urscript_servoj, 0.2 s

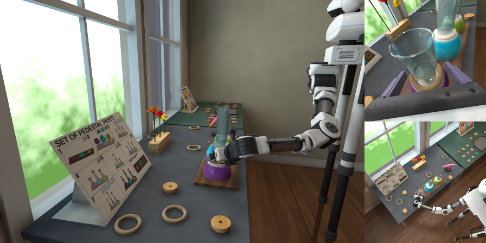R joints -94 60 64 59 -110 -91 -93, 627 452 874, 59 -61 -53, -72 -69 0, 97. Torso joints 678. Base. Camera 393 1273 1255, 43 -87 -26, -90 -44 0
servoj([-1.6350, 1.0468, 1.1213, 1.0254, -1.9113, -1.5896, -1.6285])
rq_move(30)
set_torso([0.678])
set_base([0.000, 0.000, 0.0000])

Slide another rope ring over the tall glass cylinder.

servoj([-1.6393, 1.0588, 1.1130, 1.0130, -1.9164, -1.6070, -1.6236])
